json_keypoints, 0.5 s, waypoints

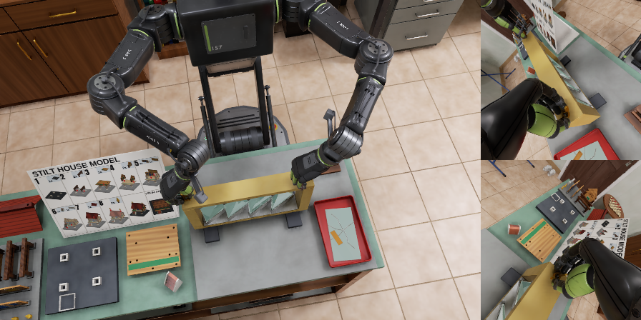R 559 -215 1038, -3 17 -98, 15 -97 -18, 14, tips 14 32 125, 21 60 125, 4 61 125, -12 61 122, -28 63 109. L 552 153 1041, 2 17 -98, 6 98 17, 13, tips 14 -33 124, 21 -62 126, 4 -60 125, -12 -61 121, -28 -63 109. Base. Camera 982 -50 2107, -43 1 -90, 16 99 -6
{"right": {"points": [563.4, -235.8, 1156.6, 556.7, -198.6, 1041.4, 561.8, -231.6, 1035.5], "thumb": [14.1, 31.9, 124.6], "index": [21.2, 60.2, 125.5], "middle": [4.0, 61.4, 125.4], "ring": [-12.2, 60.7, 122.1], "little": [-27.7, 63.1, 109.4]}, "left": {"points": [549.6, 132.5, 1159.2, 552.5, 169.3, 1043.9, 550.5, 137.0, 1038.2], "thumb": [14.5, -32.9, 124.3], "index": [20.6, -61.8, 125.6], "middle": [4.0, -59.8, 125.2], "ring": [-12.4, -61.0, 121.4], "little": [-27.6, -62.8, 109.5]}, "base": [0.0, 0.0, 0.000]}

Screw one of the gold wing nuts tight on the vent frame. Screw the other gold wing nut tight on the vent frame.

{"right": {"points": [564.9, -233.5, 1176.3, 556.0, -199.2, 1060.7, 562.2, -227.2, 1055.6], "thumb": [16.1, 35.3, 123.7], "index": [21.2, 60.8, 125.5], "middle": [4.0, 58.5, 124.3]}, "left": {"points": [556.1, 133.1, 1177.8, 548.6, 168.7, 1062.4, 555.9, 138.9, 1056.9], "thumb": [14.5, -33.0, 124.3], "index": [21.4, -58.5, 125.1], "middle": [4.1, -59.8, 125.2], "little": [-27.7, -62.9, 109.5]}, "base": [-0.2, 0.2, 0.001]}
